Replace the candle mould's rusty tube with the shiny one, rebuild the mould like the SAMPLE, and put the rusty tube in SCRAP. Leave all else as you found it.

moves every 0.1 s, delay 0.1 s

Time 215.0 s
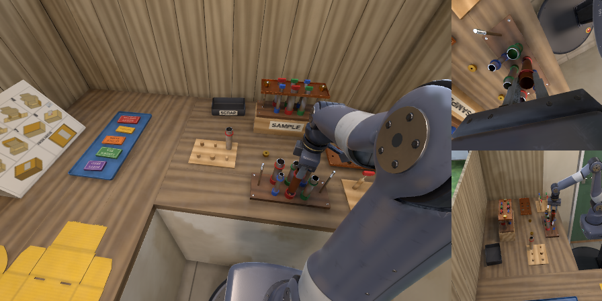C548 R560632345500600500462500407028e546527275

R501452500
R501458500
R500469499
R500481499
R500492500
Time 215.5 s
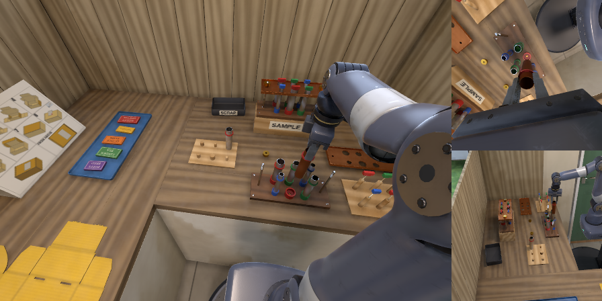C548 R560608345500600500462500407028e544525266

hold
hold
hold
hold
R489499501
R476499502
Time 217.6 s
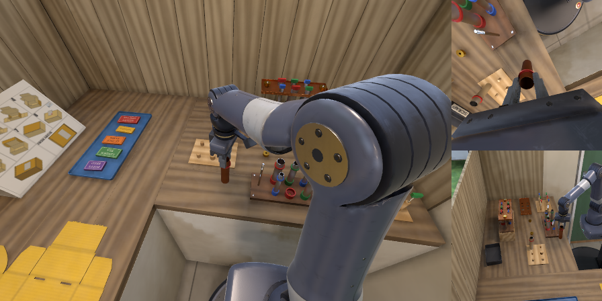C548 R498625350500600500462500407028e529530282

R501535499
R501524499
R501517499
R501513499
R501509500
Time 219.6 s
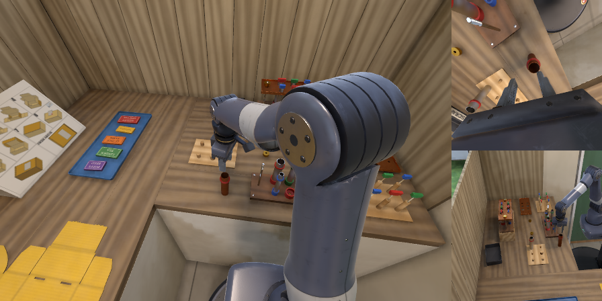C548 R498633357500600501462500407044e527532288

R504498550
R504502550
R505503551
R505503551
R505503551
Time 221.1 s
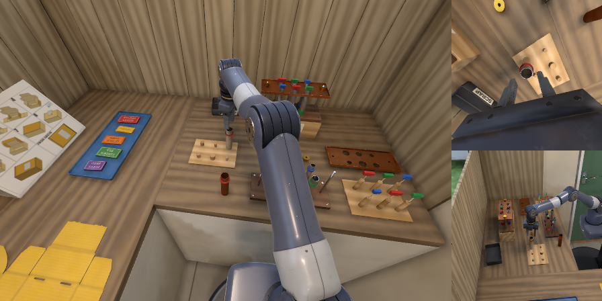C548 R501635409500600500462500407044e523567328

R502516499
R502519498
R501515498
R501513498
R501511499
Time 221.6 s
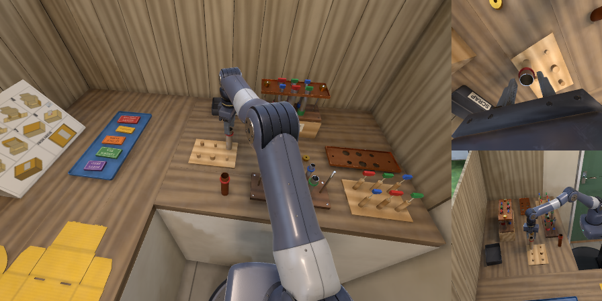C548 R502642409500600500462500407044e523568328

R501506499
hold
hold
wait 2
R500499499500500500476
hold
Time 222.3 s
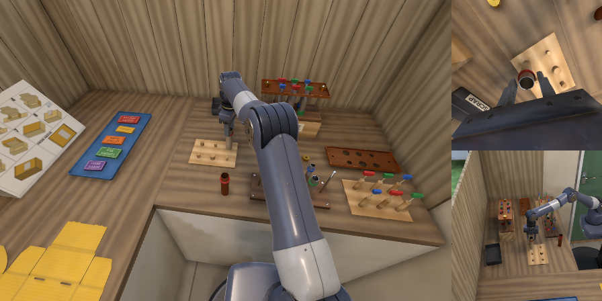C548 R502645409500600500462500407043e523568329

hold
hold
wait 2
R501496499
R501490499
R501483499
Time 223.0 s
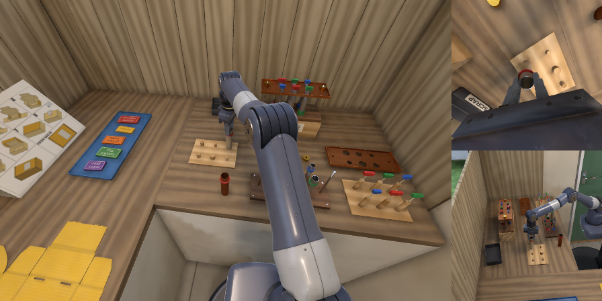C548 R502645409500600500462500407028e523569329

R501479499
R501477499
R501477499
R501483499
R501492499
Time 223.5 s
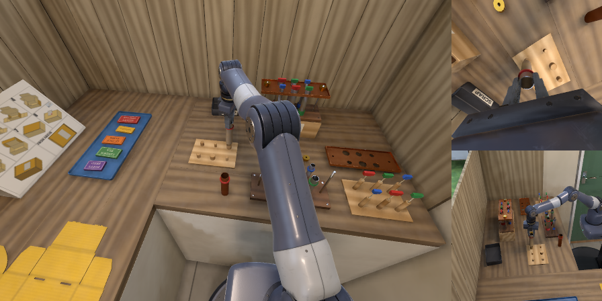C548 R502635409500600500462500407028e523566327

hold
hold
hold
hold
R503487496
R507474491
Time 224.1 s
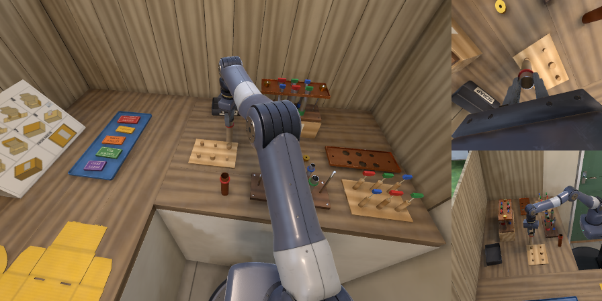C548 R502633409500600500462500407028e523566327

R517467482
R525467473
R529466468
R531465467
R532467465
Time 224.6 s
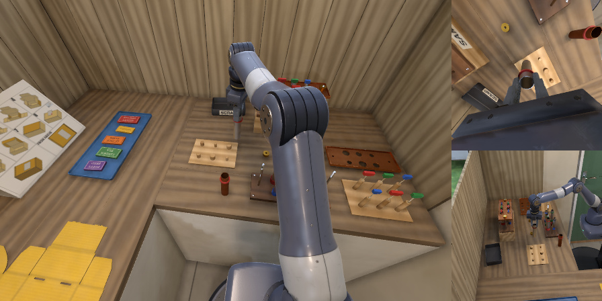C548 R510619400500600500462500407028e529551316

R533471464
R534475463500500500500
R535479462500500501500
R537485460501500503500
R537490460502500504500
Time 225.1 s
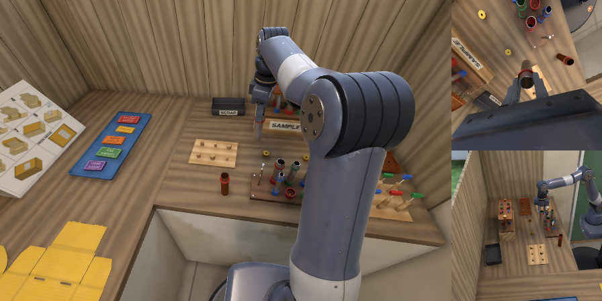C548 R529603380499600501462500407028e538535296

R537494460502500505500
R537497460501500505500
R537500460501500505500
R537502460502500504500
R535508462
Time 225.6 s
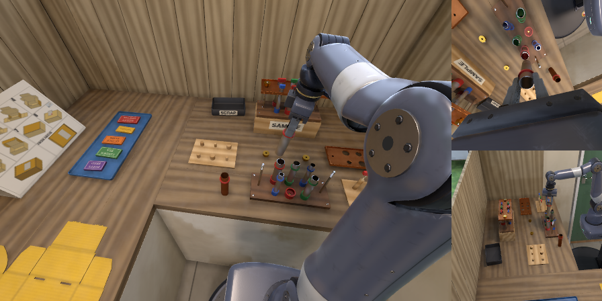C548 R547601361491599504462500407028e545527274

R531515466500500501500
R522525476
R511533488
R504541495
R502543499
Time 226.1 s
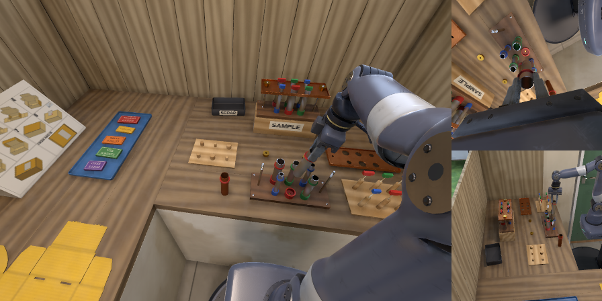C548 R562611344487599505462500407028e546525266

R501541500
R500538500
R500528500
R500520499
R500510499
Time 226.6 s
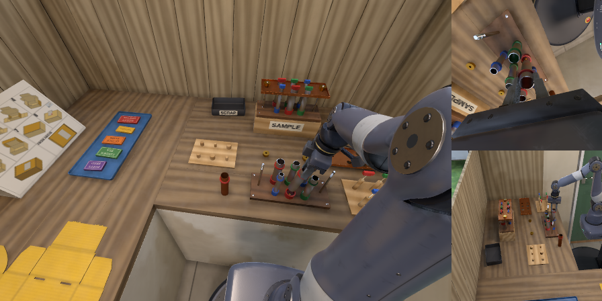C548 R563631344487599505462500407028e549527275

hold
hold
hold
R500502499
R500506499
R500506499
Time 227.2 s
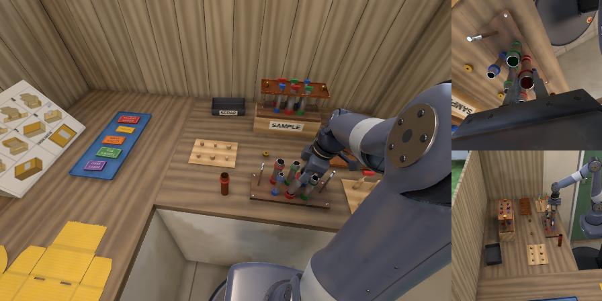C548 R563636344487599505462500407028e549527276

R501504499
R502502498
R503501498
R501501499500500499500
R499502500499500498500
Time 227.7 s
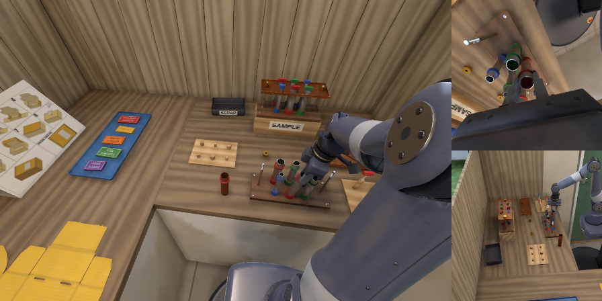C548 R563638343487599505462500407028e550528277

R496504501498500496500
R495505502497500493500
R494506502497500492500
R494506502497500493500
R496504501
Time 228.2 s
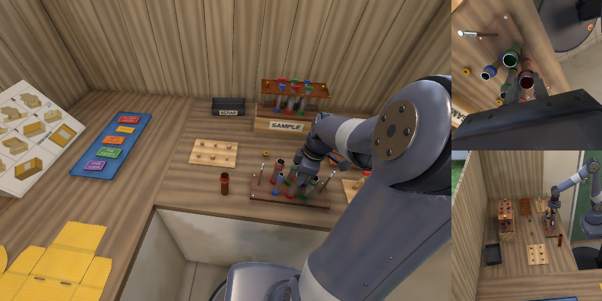C548 R561640345498600501462500407028e548528280

hold
hold
R500500499500500500515
R500500499500500500512
hold
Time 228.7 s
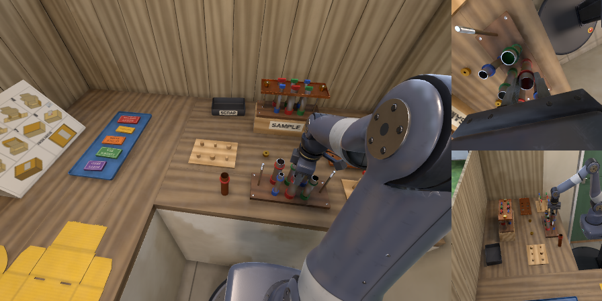C548 R560641345500600500462500407037e548529281

hold
R500498500
R500487500
R502475500
R508470502
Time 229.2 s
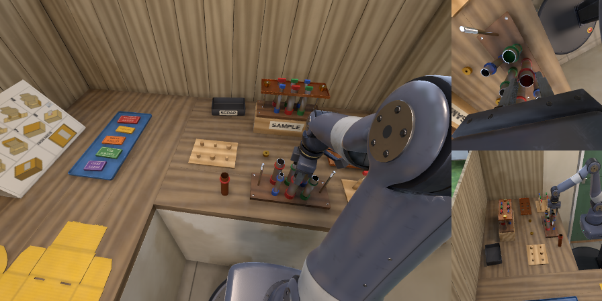C548 R560639345500600500462500407040e547528280

R516472506500499500500
R530481512500498500500
R543490517500497500500
R550497520500497500500
R551501520500496500500
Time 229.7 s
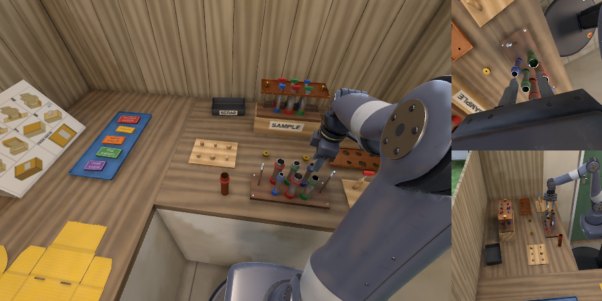C548 R575627351500600500465500406040e550528279

R551503520500496499500
R552503520500496499500
R551503520500495500500
R551503521501495500500
R551503521501495499500
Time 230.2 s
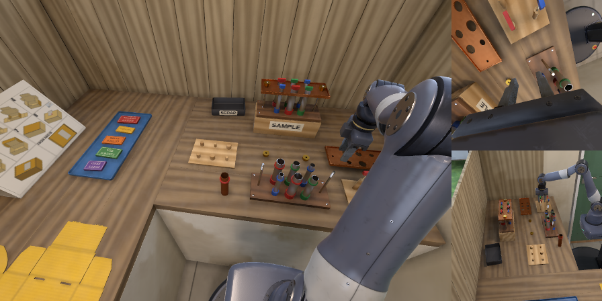C548 R602628363499600500473499404040e563536293

R550503519500496499500
R550504519500496499500
R549506520500495500500
R546514518501496500500
R541524516501497499500
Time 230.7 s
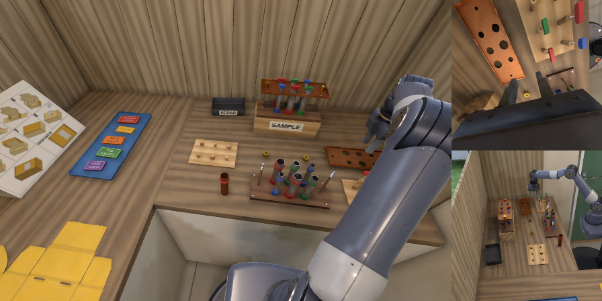C548 R629631374499600499482499402040e580552306

R530536512501497499500
R517545507500497499500
R507545503500498499500
R501540500501498500500
R499529499
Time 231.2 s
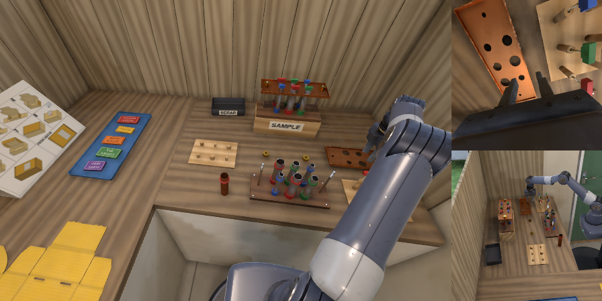C548 R641652379500600499487499401040e591569315

R499519499
R499509499500500499500
hold
hold
R500499500
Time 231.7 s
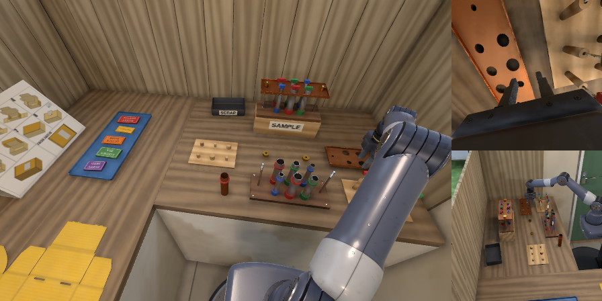C548 R641660379500600500488500401040e592572316

hold
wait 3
R499499498
R498499498
hold
hold
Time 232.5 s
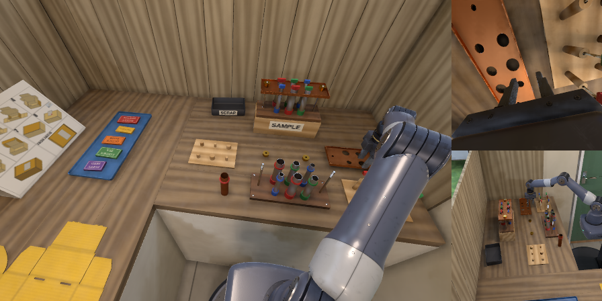C548 R640660379500600500488500401040e592572316

hold
R500505500500500500482
R501512500
R500515500500499500500
R500514499
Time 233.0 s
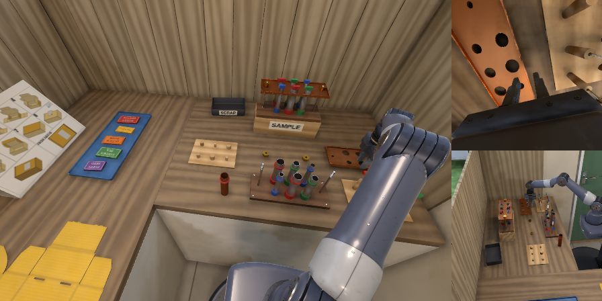C548 R641663379500600500488500401025e592574317

R499511499
R500509499
hold
hold
R499499499
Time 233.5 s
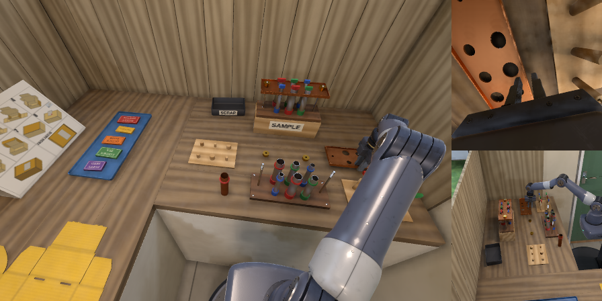C548 R641668379500600500488500401022e593577318

hold
R499499499500500500478
hold
hold
hold
hold
